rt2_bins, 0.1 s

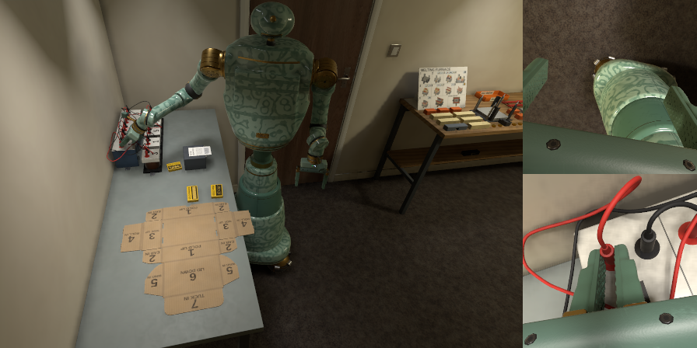R 121 -693 131, 12 -71 -69, -98 -18 1, 11. L 282 239 121, 19 -1 -98, 0 -100 1, 110. Base. Camera 1352 53 1036, -77 -3 -64, -8 99 6

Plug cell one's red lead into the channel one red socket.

0 127 128 131 128 128 128 254 128 128 128 128 128 128 0 128 128 128
